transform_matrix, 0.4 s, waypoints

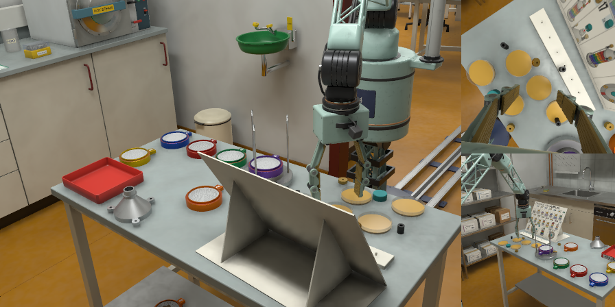R 864 320 73, 0 0 -100, 78 -62 0, 105. Base. Camera 1877 890 756, -66 -62 -44, -66 75 -6
matrix: 0.624 0.781 -0.002 0.864 0.781 -0.624 0.000 0.320 -0.002 -0.002 -1.000 0.073; gripper: 0.105
base: 0.000 0.000 0.000

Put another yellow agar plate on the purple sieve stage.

matrix: 0.624 0.781 -0.002 0.867 0.781 -0.624 0.002 0.320 0.000 -0.003 -1.000 0.036
